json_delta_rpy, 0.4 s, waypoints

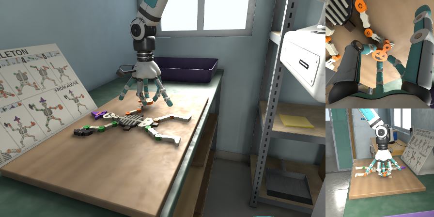R 583 -132 54, 0 0 -100, -7 -100 0, 38, tips 0 -27 146, 102 -33 138, 17 23 146, -15 21 146, -106 -34 136. Base. Camera 270 527 325, 33 -86 -39, -94 -35 -4

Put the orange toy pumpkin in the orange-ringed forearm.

{"arm": {"position": {"x": 0.9, "y": 0.3, "z": -5.8}, "grip": 0.15, "thumb": {"thumb_x": 0.0, "thumb_y": 2.8, "thumb_z": -1.2}, "index": {"index_x": -0.1, "index_y": 0.0, "index_z": 0.1}, "middle": {"middle_x": -1.8, "middle_y": -1.3, "middle_z": -1.0}, "ring": {"ring_x": 2.0, "ring_y": -2.0, "ring_z": -1.1}, "little": {"little_x": -0.2, "little_y": -0.1, "little_z": 0.0}}}
